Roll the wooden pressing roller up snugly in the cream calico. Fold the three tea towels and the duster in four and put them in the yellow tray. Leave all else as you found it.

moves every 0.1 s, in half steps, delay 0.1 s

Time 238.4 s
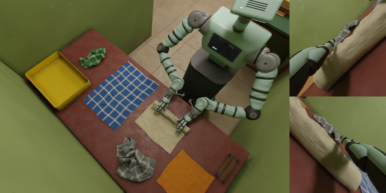C566 R537791358469589468438455435024t546587562i522620581m504627588e539751457 L572791326469589467561545565025t547413562i523378580m504371585e668744332

hold
hold
R500500502 L500500502
R498504502 L500504502
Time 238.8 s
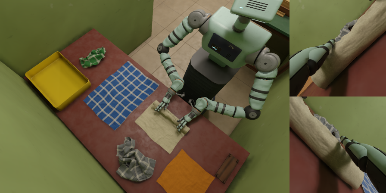C566 R537792358469589467439454435024t546587562i522620581m504627588e540751458 L572792326469589467561545565025t547413562i523378580m504371585e668745333

R500506502 L500506502500502502500
R500506502 L500506500
L502502500
hold
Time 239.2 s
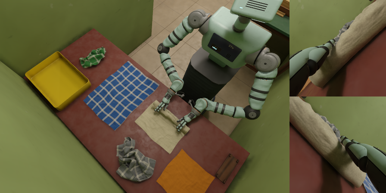C566 R537794359469589467439454435024t546587562i522620581m504627588e540751458 L572794326468589467561546565025t547413562i523378580m504371585e669745333

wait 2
R500500500
L500498502
L500500502
hold
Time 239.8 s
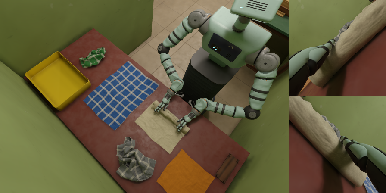C566 R537794358469589467439454435024t546587562i522620581m504627588e540751457 L572794326468589467561546565025t547413562i523378580m504371585e669745333

R502498502
hold
R502500502 L502498500
L502500500
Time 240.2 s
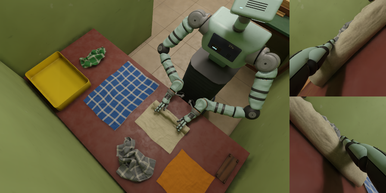C566 R537795358469589467439454435024t546587562i522620581m504627588e540751457 L572795326468589467561546565025t547413562i523378580m504371585e669745333

R500498502
hold
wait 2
R503498504 L503498504
R507498507 L505498507
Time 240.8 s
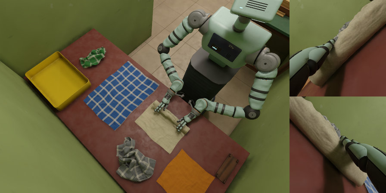C566 R537795358469589467439454435024t546587562i522620581m504627588e540751458 L572795326468589467561546565025t547413562i523378580m504371585e669745333

R510498510 L510498510
R513500514 L513500514
R513500516 L515500516
R515500516 L515498516
